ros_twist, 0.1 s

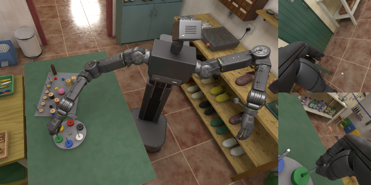R 550 -584 113, 11 -9 -99, 90 -42 14, 1, tips 13 30 105, 19 42 106, 6 46 105, -8 34 54, -18 33 49. L 393 410 333, 0 0 -100, -100 0 0, 81, tips 13 10 103, 18 -89 104, 3 -90 105, -11 -90 102, -24 -88 86. Base. Camera 920 -145 1156, -61 -1 -79, -18 98 12

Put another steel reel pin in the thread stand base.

right_twist: {linear: {x: 0.000, y: -0.006, z: 0.015}, angular: {x: 0.00, y: 0.00, z: 0.00}}
right_gripper: {position: 0.013}
right_thumb: {thumb_x: 0.000, thumb_y: 0.000, thumb_z: 0.000}
right_index: {index_x: 0.001, index_y: 0.012, index_z: -0.006}
right_middle: {middle_x: 0.000, middle_y: 0.000, middle_z: 0.000}
right_ring: {ring_x: 0.000, ring_y: 0.000, ring_z: 0.000}
right_little: {little_x: 0.000, little_y: 0.000, little_z: 0.000}
left_twist: {linear: {x: 0.002, y: -0.004, z: 0.001}, angular: {x: 0.00, y: 0.00, z: 0.00}}
left_gripper: {position: 0.081}
left_thumb: {thumb_x: 0.000, thumb_y: 0.000, thumb_z: 0.000}
left_index: {index_x: 0.000, index_y: 0.000, index_z: 0.000}
left_middle: {middle_x: 0.000, middle_y: 0.000, middle_z: 0.000}
left_ring: {ring_x: 0.000, ring_y: 0.000, ring_z: 0.000}
left_little: {little_x: 0.000, little_y: 0.000, little_z: 0.000}
cmd_vel: {linear: {x: 0.000, y: 0.000}, angular: {z: 0.00}}
